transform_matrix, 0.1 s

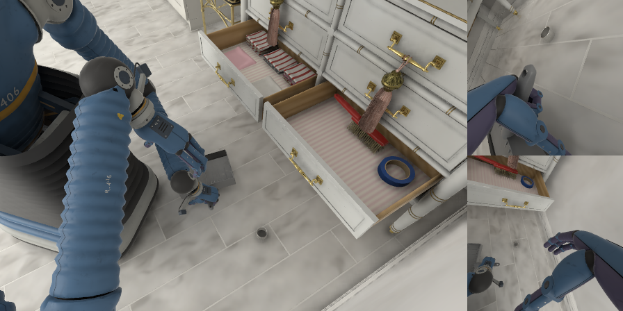R 536 3 585, -19 9 -98, 98 -9 -20, 116, tips 15 -27 139, 23 111 142, 6 111 142, -11 112 137. L 515 121 43, -21 7 -98, -93 -31 17, 46, tips 11 29 137, 19 -34 66, 5 -31 68, -3 -15 70. Camera 790 -312 1108, -18 55 -82, 96 26 -3
right matrix: 0.104 0.975 -0.195 0.536 0.992 -0.089 0.087 0.003 0.067 -0.202 -0.977 0.585; gripper: 0.116; thumb: 0.015 -0.027 0.139; index: 0.023 0.111 0.142; middle: 0.006 0.111 0.142; ring: -0.011 0.112 0.137
left matrix: 0.291 -0.934 -0.205 0.515 -0.948 -0.310 0.067 0.121 -0.126 0.175 -0.976 0.043; gripper: 0.046; thumb: 0.011 0.029 0.137; index: 0.019 -0.034 0.066; middle: 0.005 -0.031 0.068; ring: -0.003 -0.015 0.070

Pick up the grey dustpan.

right matrix: 0.104 0.975 -0.195 0.537 0.992 -0.089 0.087 0.003 0.067 -0.203 -0.977 0.585; ring: -0.011 0.111 0.137
left matrix: 0.128 -0.971 -0.203 0.509 -0.977 -0.158 0.142 0.114 -0.170 0.180 -0.969 0.050; thumb: 0.011 0.028 0.138; index: 0.019 -0.034 0.067; middle: 0.007 -0.030 0.066; ring: -0.002 -0.013 0.068
